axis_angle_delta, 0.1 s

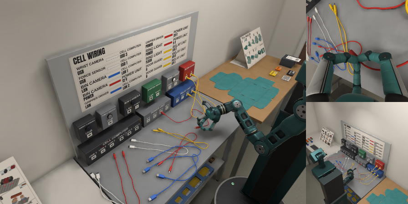R 163 -439 60, 49 -35 -79, -64 47 -61, 1, tips 0 -6 133, 9 5 137, -9 5 137. Base. Camera 1043 18 976, -57 -55 -61, -70 71 1

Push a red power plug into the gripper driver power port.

position: 0.0 -0.3 0.8; rotation: -0.10 -0.09 -0.99 18.7; gripper: 0.0; thumb: 0.0 0.8 -0.5; index: -1.7 -1.0 -1.5; middle: 1.6 -0.9 -1.5
base: 0.0 0.0 0.0
